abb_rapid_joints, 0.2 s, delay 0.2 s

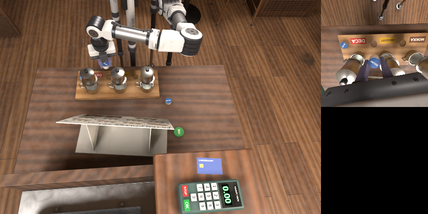R joints 12 104 81 116 -106 -92 -116, 371 -408 157, 1 -1 -100, 23 97 0, 31. Torso joints 637. Base. Camera 1013 -539 973, -36 28 -89, 49 87 7
MoveAbsJ [12.3,104.3,81.2,116.0,-105.9,-91.5,-116.3], vmax, fine, tool0;
g_MoveTo 30.5;
Set_torso [636.9];
Set_base [0.0,0.0,0.0];

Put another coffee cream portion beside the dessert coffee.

MoveAbsJ [13.8,98.0,91.0,120.9,-95.8,-85.0,-117.3], vmax, fine, tool0;
g_MoveTo 24.5;
Set_torso [638.1];
Set_base [0.0,-0.1,0.0];
